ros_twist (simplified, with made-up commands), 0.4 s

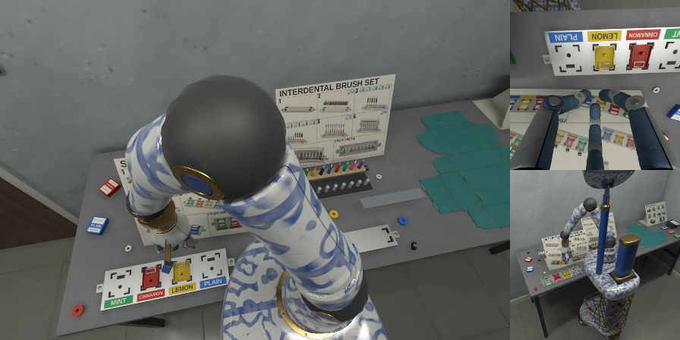R 251 299 131, 0 1 -100, 51 86 1, 15, tips 0 -15 147, 13 8 146, -13 8 147. Base. Head -10 57. Camera 10 139 800, 54 -10 -83, -17 -98 0

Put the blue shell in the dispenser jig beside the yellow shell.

twist: {linear: {x: 0.180, y: -0.086, z: 0.227}, angular: {x: 0.00, y: 0.00, z: -0.02}}
gripper: {position: 0.015}
thumb: {thumb_x: 0.000, thumb_y: 0.000, thumb_z: 0.000}
index: {index_x: 0.000, index_y: 0.000, index_z: 0.000}
middle: {middle_x: 0.000, middle_y: 0.000, middle_z: 0.000}
cmd_vel: {linear: {x: 0.000, y: 0.000}, angular: {z: 0.000}}
head: {pan: 0.00, tilt: 0.00}
